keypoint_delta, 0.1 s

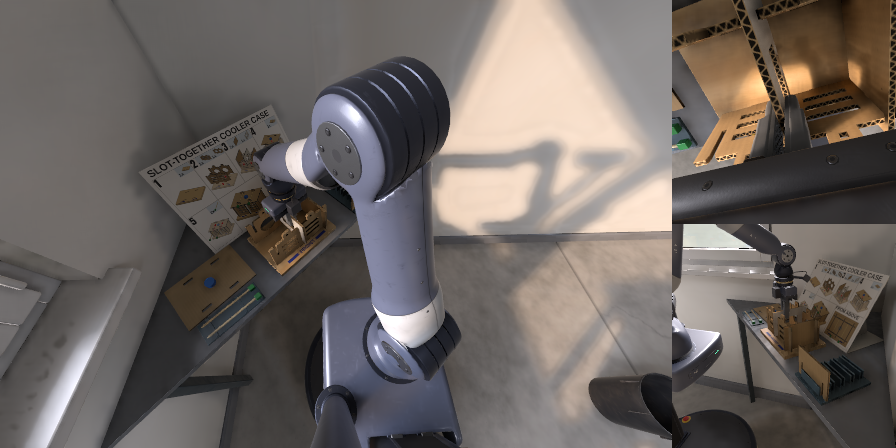R -132 571 379, 0 100 0, 69 0 73, 6. Base. Camera 1486, 0 84 54, 100 0 0

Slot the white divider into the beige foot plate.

R500513500504501505497501497 B500500500
